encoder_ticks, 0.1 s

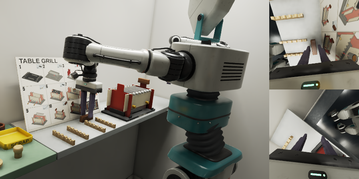R joints 114 51 -101 106 106 -94 8, 437 -239 184, 0 -1 -100, -71 70 -1, 66. L joints 99 63 -109 105 91 -79 -30, 442 330 35, 0 0 -100, 95 32 0, 36. Torso joints 391. Base. Camera -436 818 397, 73 -65 -21, -64 -76 12
3343,2624,904,3249,3256,980,2145,66,3176,2761,806,3240,3086,1154,1703,36,391,0,0,2048

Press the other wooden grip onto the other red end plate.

3342,2624,904,3250,3255,980,2145,66,3160,2758,800,3236,3075,1172,1705,36,391,0,0,2048
